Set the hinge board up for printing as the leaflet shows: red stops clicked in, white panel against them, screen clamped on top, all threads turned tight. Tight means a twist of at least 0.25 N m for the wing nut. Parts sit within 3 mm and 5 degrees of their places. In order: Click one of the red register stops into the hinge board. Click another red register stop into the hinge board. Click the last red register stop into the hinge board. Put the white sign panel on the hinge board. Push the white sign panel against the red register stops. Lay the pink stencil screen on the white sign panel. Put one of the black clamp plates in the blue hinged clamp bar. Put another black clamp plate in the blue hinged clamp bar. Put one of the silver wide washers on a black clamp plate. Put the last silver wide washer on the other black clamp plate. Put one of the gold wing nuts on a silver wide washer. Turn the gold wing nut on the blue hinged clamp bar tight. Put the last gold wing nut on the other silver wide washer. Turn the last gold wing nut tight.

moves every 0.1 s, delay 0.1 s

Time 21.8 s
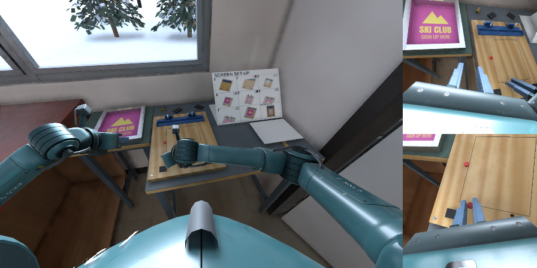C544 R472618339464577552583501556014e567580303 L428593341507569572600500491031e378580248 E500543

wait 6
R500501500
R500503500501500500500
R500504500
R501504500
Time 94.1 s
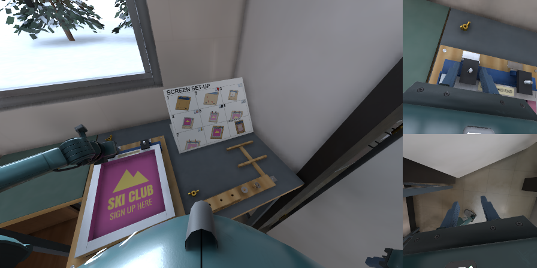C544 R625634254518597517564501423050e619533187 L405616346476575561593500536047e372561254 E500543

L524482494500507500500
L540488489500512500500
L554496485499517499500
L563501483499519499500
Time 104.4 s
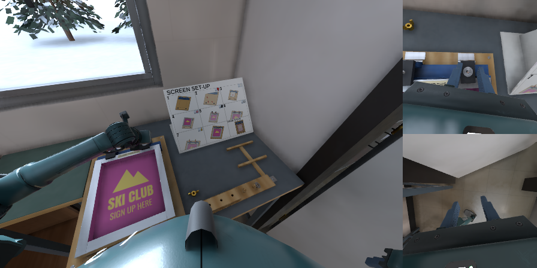C544 R625634254518597517564501423050e620533187 L438611358490577563599500516034e387576275 E500543

L547492484495518500500
L560500479494523500500
L566505476493525500500
L567506475493525501500
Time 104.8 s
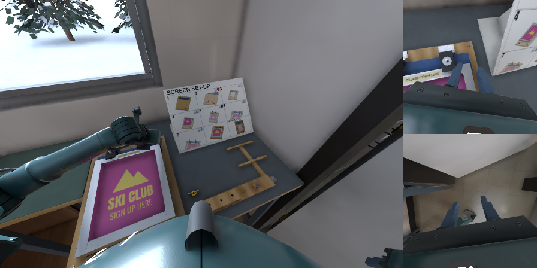C544 R625634254518597517564501423050e620533187 L457607352505581559600500491034e391577280 E500543

L567505475494525501500
L566506474494526502500e534504525
L566506474494526503500
L565505475494526503500
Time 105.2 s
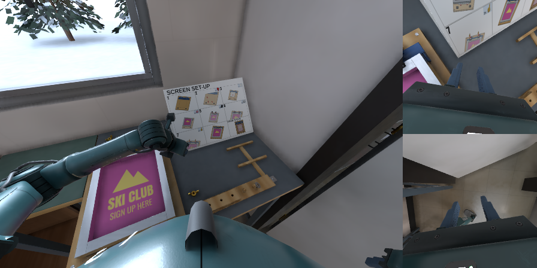C544 R625634254518597517564501423050e620533187 L486610341523586545589500455034e405581290 E500543

L565505474494525503500
L564505474495525504500
L564505474496526505500
L564504474496526505500
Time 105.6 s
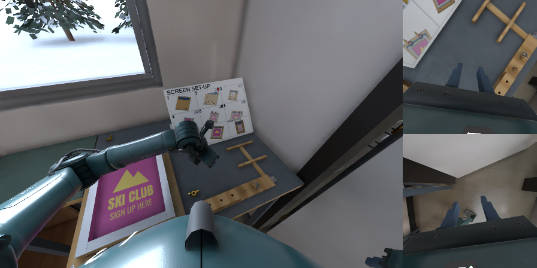C544 R625634254518597517564501423050e620533187 L514613329531591527566500425034e425581300 E500543

L562504475497525505500
L558504476497523505500
L549504480498520504500
L540503484499516503500
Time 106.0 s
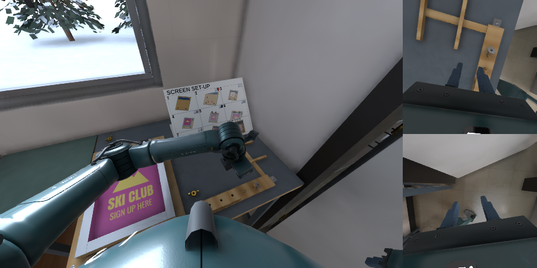C544 R625634254518597517564501423050e619533187 L540615318530595511534500406034e450578305 E500543

L529502489500512502500
L521501492500509502500
L512501496500505501500
L505500498
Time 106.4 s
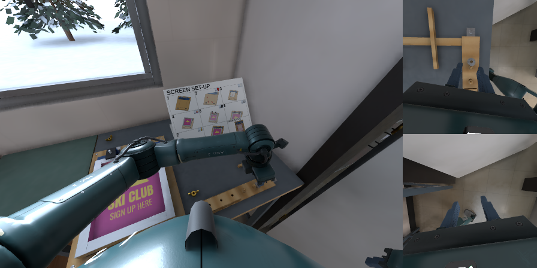C544 R625634254518597517564501423050e619533187 L554616313527596504514500401034e465574304 E500543

hold
hold
hold
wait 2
L503507501
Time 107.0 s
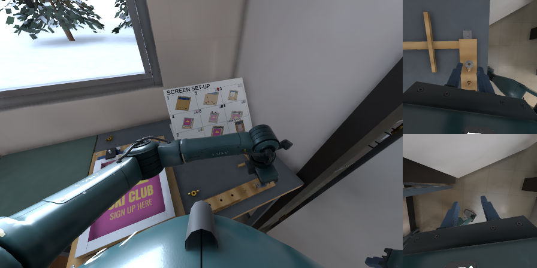C544 R625634254518597517564501423050e620533187 L555616312527596503513500401034e466574304 E500543

L505514501
L506518500
L505520500
L503518500499500499500
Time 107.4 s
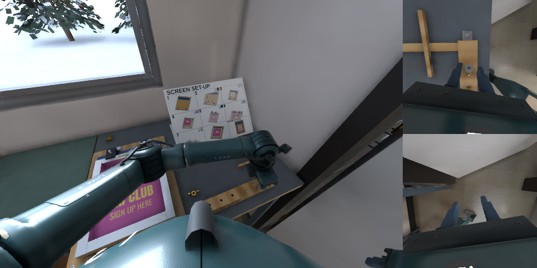C544 R625634254518597517564501423050e619533187 L558622313527596503513500401034e468576302 E500543

L501512501
L500506501500500500500
L500502500
hold
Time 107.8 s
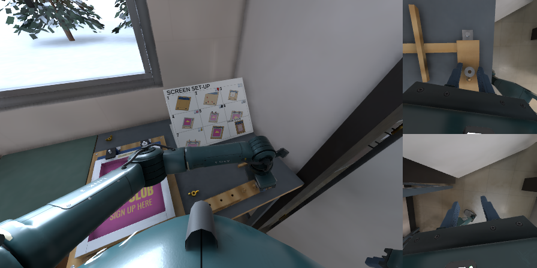C544 R625634254518597517564501423050e620533187 L558626313528596503513499401034e468578301 E500543

hold
L500500500500500500466
hold
hold
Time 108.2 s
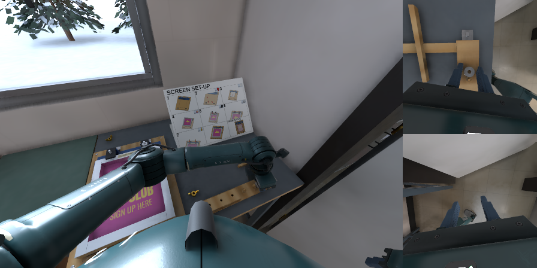C544 R625634254518597517564501423050e619533187 L558626313528596503513499401027e468578301 E500543

hold
hold
hold
L499490500
L497480501500499500500
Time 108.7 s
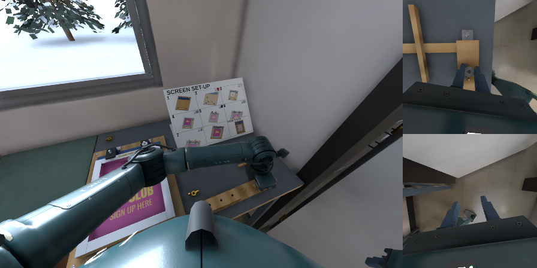C544 R625634254518597517564501423050e619533187 L558626313528596503513499401021e469578301 E500543

L487476503500495499500
L474478506500491497500e472502507
L458485510501485496500e455510505
L446492512501480495500
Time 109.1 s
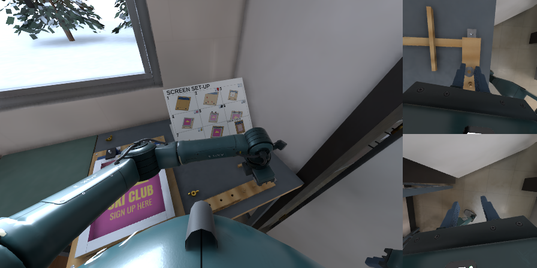C544 R625635254518597517564501423050e619533187 L552617314530595505520499402021e462576304 E500543

L440495514502477495500
L437496514502477495500
L437496515503477496500
L437497515503477496500
